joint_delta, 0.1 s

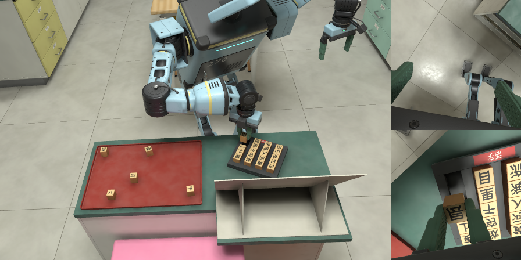R joints 124 32 -93 108 -90 88 -54, 478 -117 84, -1 -1 -100, 76 65 -2, 25. L joints 16 129 34 117 128 -83 42, 414 312 281, 0 0 -100, 0 -100 0, 110. Torso joints 310. Base. Camera 1286 -592 1056, -67 23 -71, 40 91 -8

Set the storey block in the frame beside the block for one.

R481495490495476484497475 B500500500
